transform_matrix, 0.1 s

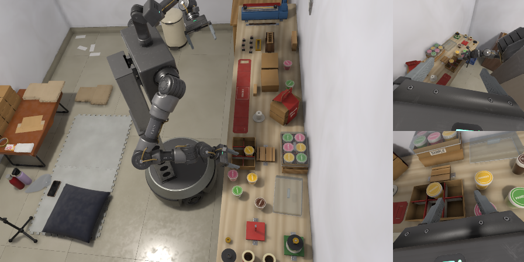R 255 -529 913, 72 -32 -62, -41 -91 -1, 72. L 310 -98 1378, -3 -87 -50, -99 10 -11, 110. Camera -107 -1326 2461, 13 57 -81, 91 -39 -13
right matrix: 0.564 -0.406 0.720 0.255 -0.255 -0.914 -0.315 -0.529 0.785 -0.006 -0.619 0.913; gripper: 0.072
left matrix: -0.149 -0.988 -0.029 0.310 -0.488 0.099 -0.867 -0.098 0.860 -0.115 -0.497 1.378; gripper: 0.110

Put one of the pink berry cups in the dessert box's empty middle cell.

right matrix: 0.545 -0.476 0.690 0.207 -0.292 -0.880 -0.376 -0.550 0.786 0.003 -0.618 0.909; gripper: 0.073
left matrix: -0.149 -0.988 -0.029 0.311 -0.488 0.099 -0.867 -0.098 0.860 -0.115 -0.497 1.378
